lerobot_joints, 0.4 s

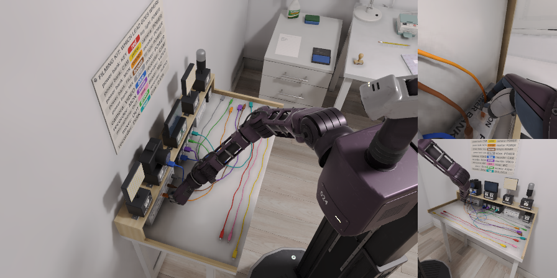R joints 0 51 -32 72 3 -2 -22, 441 -406 822, 57 -54 -62, 55 81 -19, 0, tips 16 33 104, 14 43 105, 6 37 53, -8 34 49, -17 32 46. Torso joints 824. Base. Camera 556 292 2048, -22 -58 -78, -93 36 0
{"j1.pos": -0.3, "j2.pos": 50.7, "j3.pos": -32.2, "j4.pos": 72.3, "j5.pos": 3.1, "j6.pos": -2.1, "j7.pos": -22.2, "grip.pos": 0, "thumb_x.pos": 16.5, "thumb_y.pos": 32.8, "thumb_z.pos": 103.9, "index_x.pos": 14.1, "index_y.pos": 42.8, "index_z.pos": 104.7, "middle_x.pos": 5.7, "middle_y.pos": 37.2, "middle_z.pos": 53.0, "ring_x.pos": -7.7, "ring_y.pos": 33.9, "ring_z.pos": 48.9, "little_x.pos": -17.0, "little_y.pos": 32.2, "little_z.pos": 45.7, "t1.pos": 824.3, "forward.pos": 0.0, "left.pos": 0.0, "turn_left.pos": 0.0}

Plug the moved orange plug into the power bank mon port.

{"j1.pos": -1.3, "j2.pos": 50.4, "j3.pos": -31.1, "j4.pos": 72.9, "j5.pos": 2.7, "j6.pos": -2.2, "j7.pos": -22.5, "grip.pos": 19, "thumb_x.pos": 10.4, "thumb_y.pos": 19.8, "thumb_z.pos": 104.1, "index_x.pos": 12.1, "index_y.pos": 60.4, "index_z.pos": 104.5, "middle_x.pos": 5.3, "middle_y.pos": 36.7, "middle_z.pos": 61.1, "ring_x.pos": -8.7, "ring_y.pos": 33.9, "ring_z.pos": 53.9, "little_x.pos": -18.0, "little_y.pos": 33.2, "little_z.pos": 49.7, "t1.pos": 824.4, "forward.pos": 0.2, "left.pos": -0.1, "turn_left.pos": 0.0}
